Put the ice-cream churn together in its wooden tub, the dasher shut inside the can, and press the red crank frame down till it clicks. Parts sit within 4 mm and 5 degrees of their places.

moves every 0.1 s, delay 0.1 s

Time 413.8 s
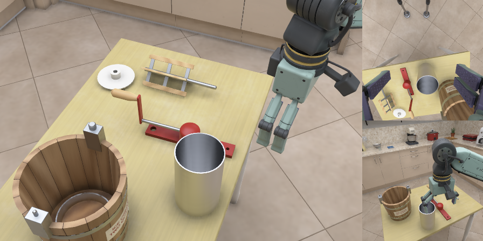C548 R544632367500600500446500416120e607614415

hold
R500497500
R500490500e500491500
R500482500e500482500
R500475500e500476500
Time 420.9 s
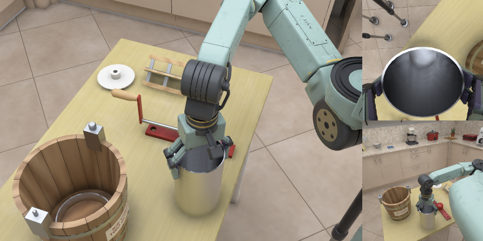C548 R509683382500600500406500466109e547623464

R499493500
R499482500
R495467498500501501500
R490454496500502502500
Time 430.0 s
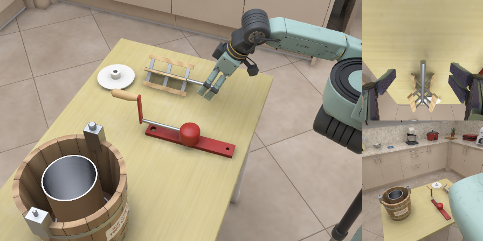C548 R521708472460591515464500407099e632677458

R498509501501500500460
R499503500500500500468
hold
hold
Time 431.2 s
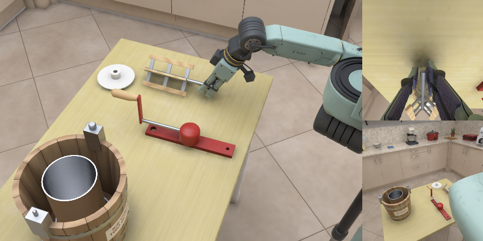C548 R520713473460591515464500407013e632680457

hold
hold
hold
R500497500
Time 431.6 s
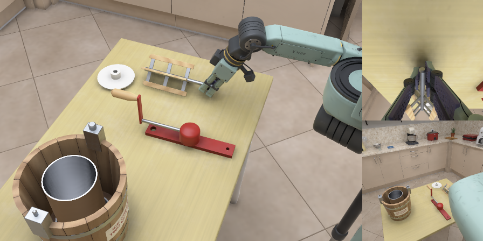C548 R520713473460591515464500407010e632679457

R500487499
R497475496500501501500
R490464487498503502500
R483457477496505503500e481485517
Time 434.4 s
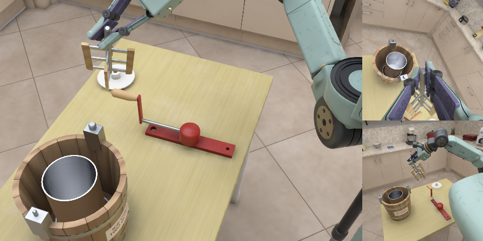C548 R463606393425559471439455565010e561619467

R469487456477511500500e464493483
R468495455477510499500e457503482
R468504455479509499500e461504482
R473512461483507499500
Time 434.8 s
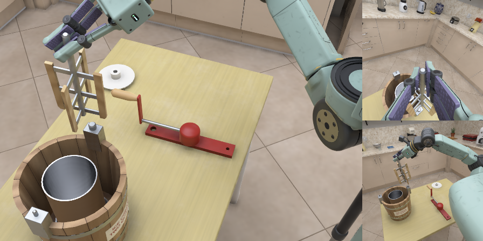C548 R450600375420549464451482585010e546614460

R482522474488505500500
R491530486493502500500
R497533496497501500500
R500528500499500499500
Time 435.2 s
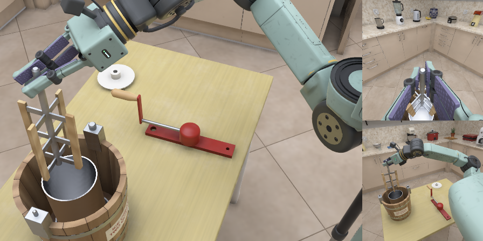C548 R442607363418542462457499590010e538617456

R501516501
hold
hold
hold
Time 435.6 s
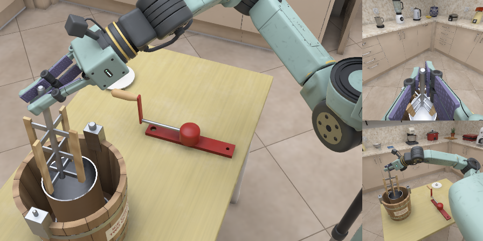C548 R442615363418542461457500590010e538621458

R499501500501501499500
R498503500502502497500
R498504500502502496500
R498505500502502496500
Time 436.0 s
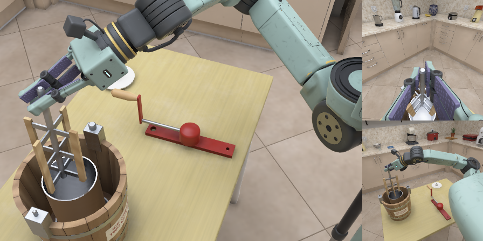C548 R441615363419544463458499591010e538619457

R499507500502502497500
R499509499501501498500
R500512500
R500516500500500499500
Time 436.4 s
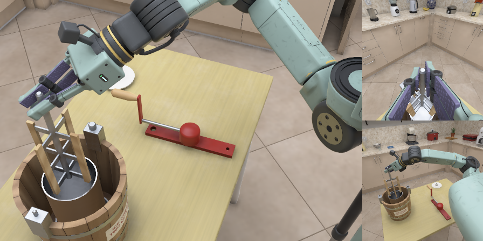C548 R441618363420549466460499592010e537617455

R500525500
R500533500
R500539501
R500539501
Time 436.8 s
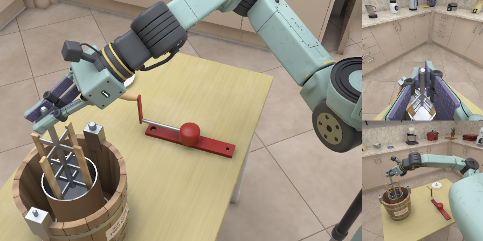C548 R440628363420549466460499592010e537622457

R501541500
R501540500
R501540500
R500539500
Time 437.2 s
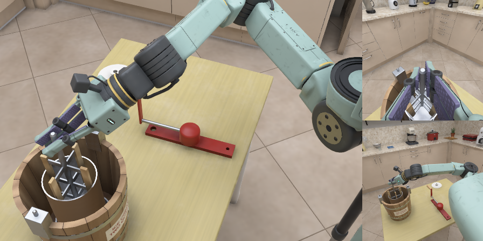C548 R440645363420549466460499592010e536630460

R500537500
R501532500e499516502
R501524500
R501514500
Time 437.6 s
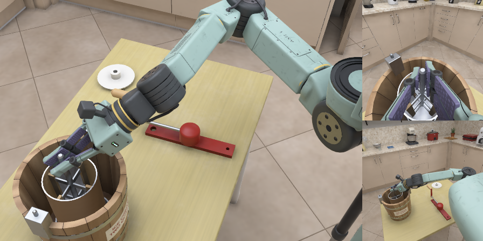C548 R440660363420549466460499592010e535639461

R500506500
hold
hold
R500502500500500500540
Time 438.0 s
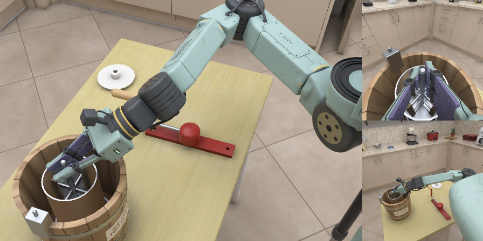C548 R441663363420549466460499592010e535641462

R500502500500500500540
R499501500500500499540
R499498500500500500538
R500496500
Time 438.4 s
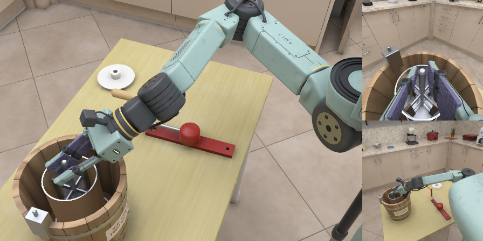C548 R440664363420550466460500592025e535641462

R501495501
R504488502
R508480506
R511473516500500499500
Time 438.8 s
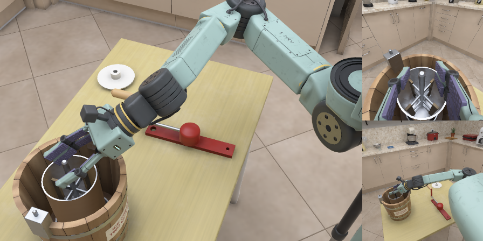C548 R442660363420549466460499592052e536640462

R510471528500501497500
R506478542500502493500
R503487551500503490500
R501492556499503487500
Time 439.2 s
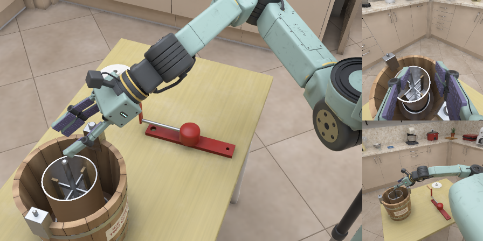C548 R445650377423554468462502593052e545633466

R500496554499504486500
R500505551500504486500
R500514550501505486500
R501522552501506485500
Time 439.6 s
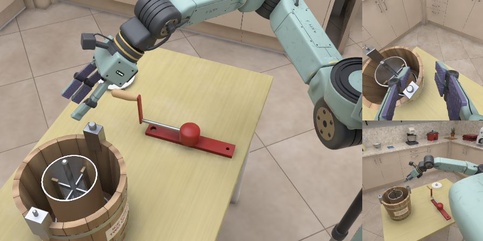C548 R446650398433568471468509594052e555632470

R501525553501506484500
R501526554502506484500
R501526554502507484500
R501527553503507485500
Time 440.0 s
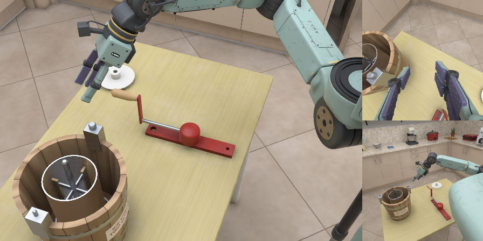C548 R446660420447581477479514597052e558633471

R501526552503507485500
R501526553503507485500
R501526554503508485500
R501526553504508485500
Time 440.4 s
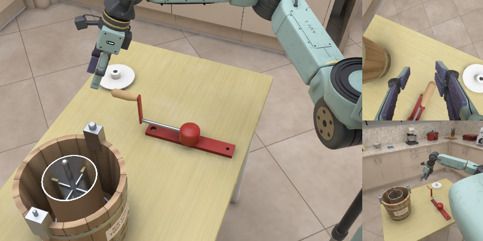C548 R447671442464592484491514599052e556633470

R501526552505508486500
R501526553505508486500
R501526553505508486500
R501526554506508486500
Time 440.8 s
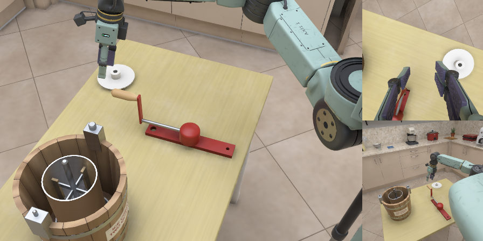C548 R447681464482598491505510599052e549633468

R500526552506508487500
R500526551505506490500
R500527546504504493500
R501527533
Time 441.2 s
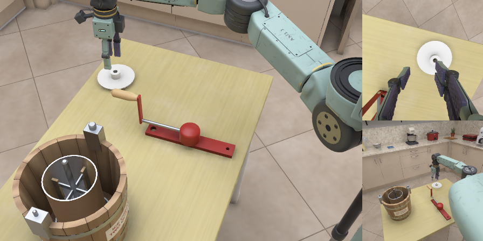C548 R448692485498600498515503599052e537636462

R499524516502501499500
R499516506
hold
hold
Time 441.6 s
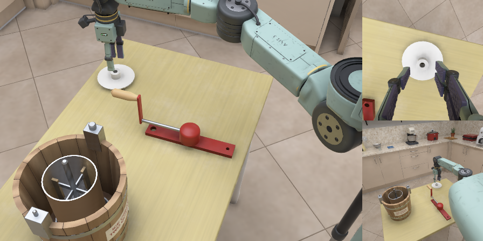C548 R448700491500600499516501599052e532641460

hold
R499509500
R499518499
R500525499
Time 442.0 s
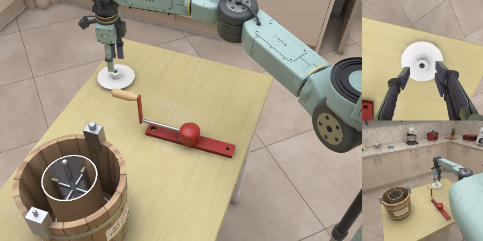C548 R448702491500600500517500599052e533642460

R500524500
R500522500
R500516500
R500509500
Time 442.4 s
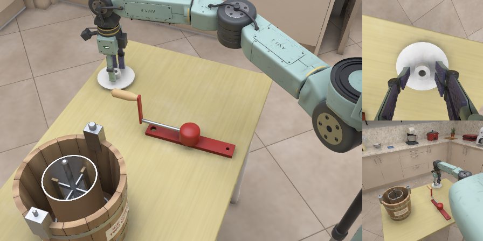C548 R448712491500600500516500599052e533647461

hold
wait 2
R500500500500500500460
R500500500500500500460
R500500500500500500460
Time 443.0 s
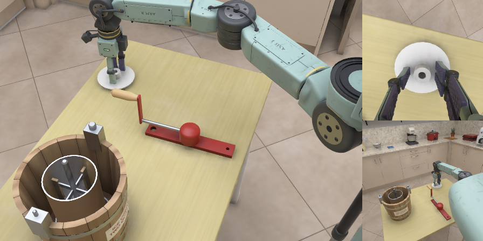C548 R448713491500600500517500599052e533648461

R500500499500500500460
R500500499500500500460
hold
hold
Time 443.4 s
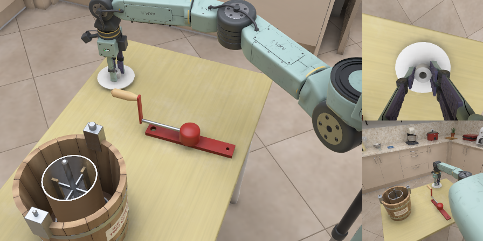C548 R448713491500600500516500599030e533648461

hold
hold
hold
R500494500
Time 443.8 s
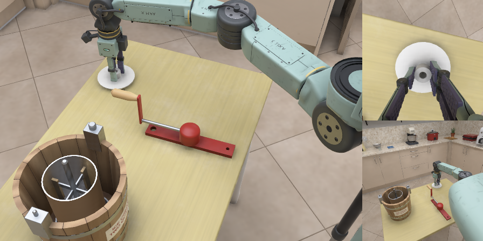C548 R448713491500600500517500599029e533648461

R500483499
R499468492
R499457482
R499451473
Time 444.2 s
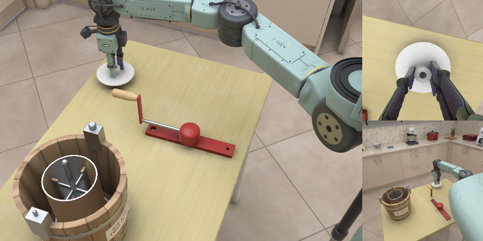C548 R448707490500600500517500599029e534644461

R499451468
R499453466
R499454466
R499452466
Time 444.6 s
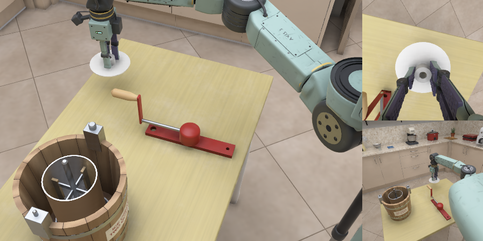C548 R447687478500600501517499599029e536633461

R499453466
R498453466
R499453466
R499454464
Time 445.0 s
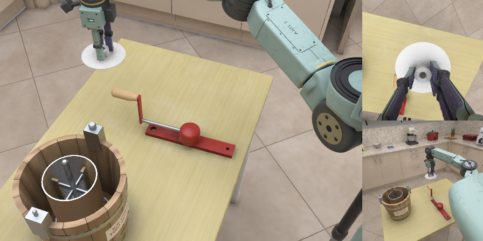C548 R447668464500600501517500599029e535623457

R499457462
R498463458
R498471453
R498479448
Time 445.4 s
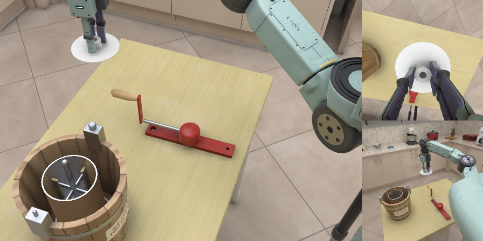C548 R446650448500600500517500599029e533614451

R498487445
R498494443
R498498441
R498500442
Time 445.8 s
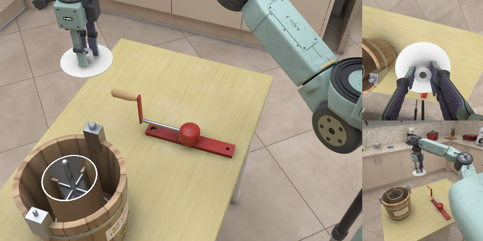C548 R445644426500600501517499599029e529609445

R498500443
R498500443
R498500442
R498500441
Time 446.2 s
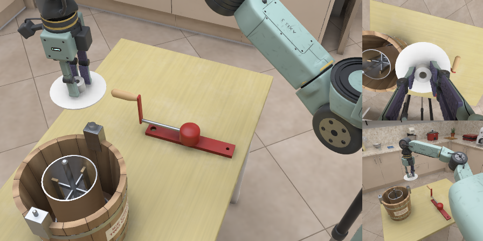C548 R444644402500600501517499599029e523608437

R498500442
R498500442
R498500444
R499503453
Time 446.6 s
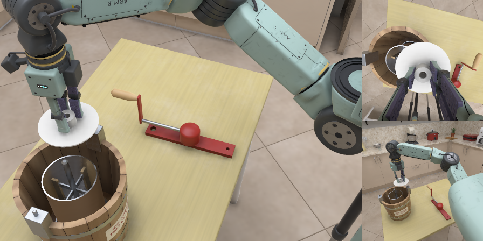C548 R443644378500600501517499599029e516607426

R500508469
R499509486
R500506495
R500501498
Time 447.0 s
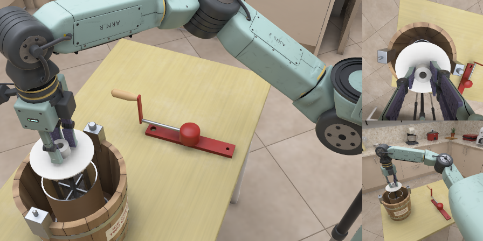C548 R443647364500600501517499599029e512607418

hold
hold
R500503501
R501507500499500501500
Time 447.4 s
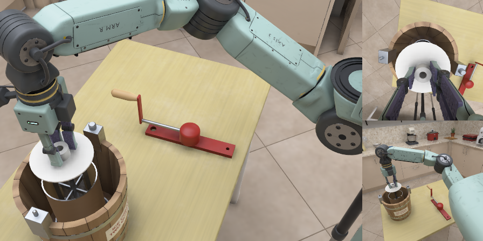C548 R443647364500600500517500599029e512608418

R501509500
R500508500
R500508501
R500509501
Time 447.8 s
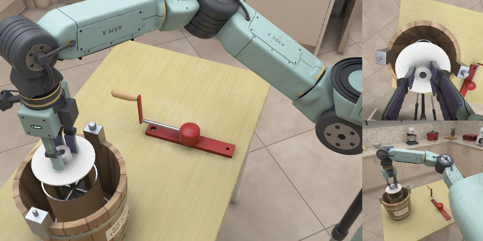C548 R443650364499600499517501599029e512609420

R500511500
R500515500
R500518500
R499518500
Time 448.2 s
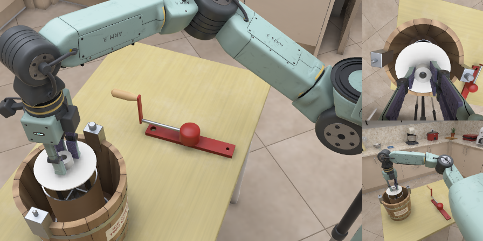C548 R443655364499600500517501599029e511611422

R500517499
R500516500
R500513500
R500508500
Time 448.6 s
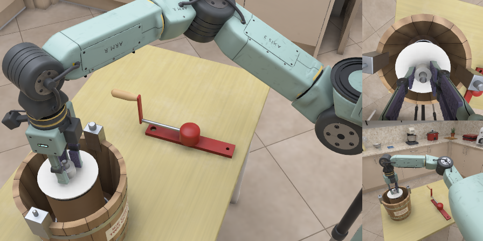C548 R443662364499600499517501599029e511613423

R500504500
R500501500
hold
hold
R500500500500500500536
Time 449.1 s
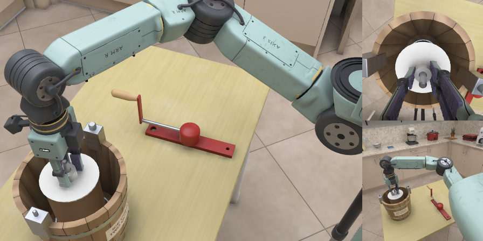C548 R443665364499600500517500599029e510614424

hold
R500499500
R500498500
R500497500
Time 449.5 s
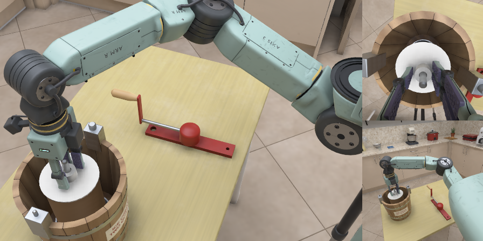C548 R443665364500600500517500599040e510614423

R500495500
R500488500
R501479501
R505471506e505492501
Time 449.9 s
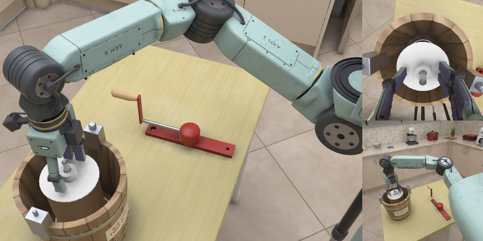C548 R443662364499600500517500599066e511613423

R511468514e507497510
R520476528500501500500e515498526
R528489539500503500500e525497538
R534498546e533497545
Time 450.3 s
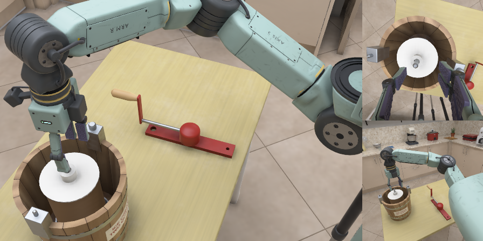C548 R447650369499600500517501599066e514611427

R535502546500503499500e536500543
R535508546500504499500e537504542
R535515545500504499500
R533522542500503499500
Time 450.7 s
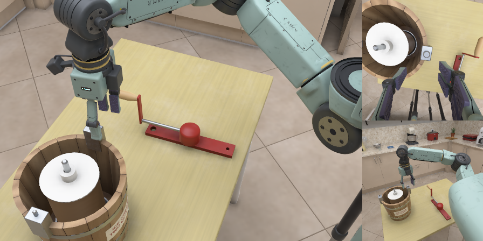C548 R461651388498600500522501598066e529611446

R531528540500503498500
R529534539500503498500
R527537536500503499500
R527539535500503499500
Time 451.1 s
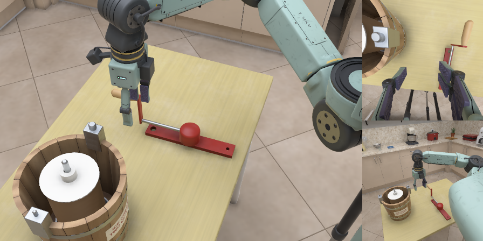C548 R474662405499600500526501597066e545617460

R527539535501503499500
R526538535501503500500
R526538534500503500500e540516516
R525539532500503499500e538514513
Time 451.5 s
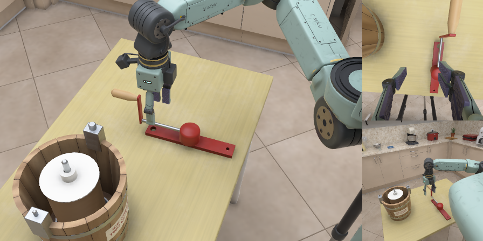C548 R485678419499600500530500595066e560625469

R521538528500502499500
R514536518
R506528508
R502517501
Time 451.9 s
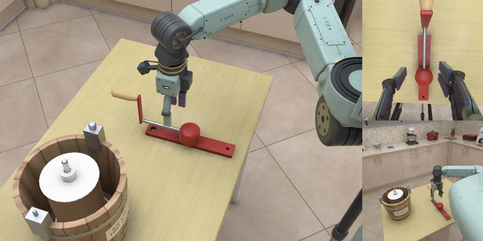C548 R494693430500600500533500594066e573632474

hold
hold
hold
hold
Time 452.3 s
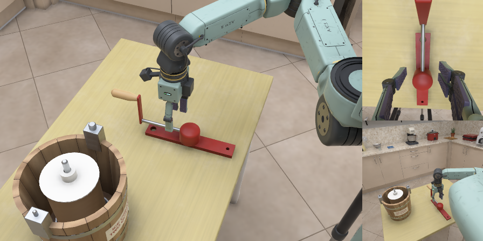C548 R495698431500600500533500594066e574634474

R499508500
R499517500
R500525500
R500528500
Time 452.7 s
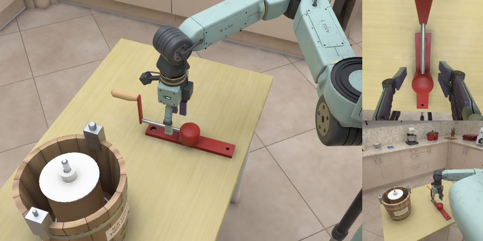C548 R494702431500600500533500594065e573635474

R500527500
R500525500
R500519500
R500514500
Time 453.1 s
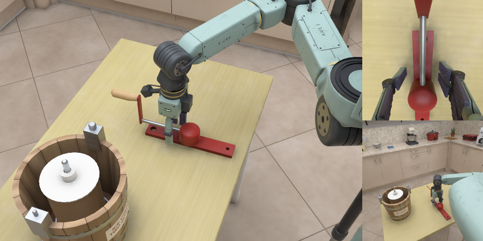C548 R494713431501600500533500594066e572640475

R501508500
hold
hold
hold
R500500500500500500460
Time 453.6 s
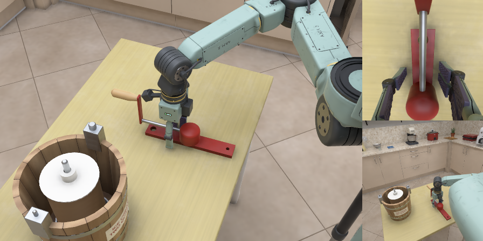C548 R495716431500600500533500594066e572642475

R500500500500500500460
R500500500500500500460
R500500500500500500460
R500500500500500500460
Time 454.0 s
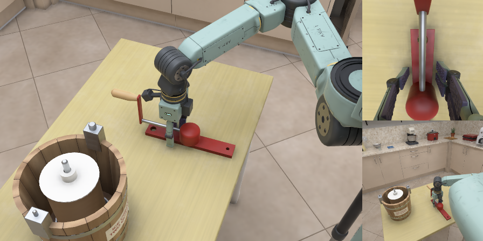C548 R495716431500600500533500594051e572642475

R500501500500500500460
R500501500500500500460
hold
hold
